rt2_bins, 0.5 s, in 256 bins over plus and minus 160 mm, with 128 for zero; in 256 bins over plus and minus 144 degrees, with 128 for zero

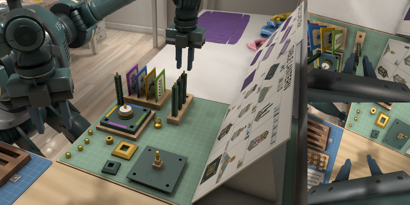R 375 -276 202, 0 0 -100, 82 58 0, 45. L 525 147 168, 0 0 -100, 100 -1 0, 24. Base. Camera 761 -589 563, -35 74 -57, 91 41 -3

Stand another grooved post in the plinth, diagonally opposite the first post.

0 128 128 128 128 128 128 150 128 128 100 128 128 128 200 128 128 128
